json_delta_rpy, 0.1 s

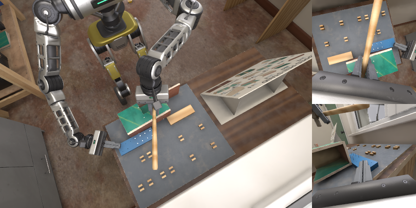R 581 -251 38, 59 81 -3, 81 -59 1, 1. L 568 -35 208, 32 -15 -94, -46 -89 -1, 12. Base. Camera 754 -87 806, -33 11 -94, 47 88 -6

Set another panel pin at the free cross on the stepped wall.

{"right": {"position": {"x": 1.1, "y": 0.6, "z": 0.0}, "grip": 0.00}, "left": {"grip": 0.00}}
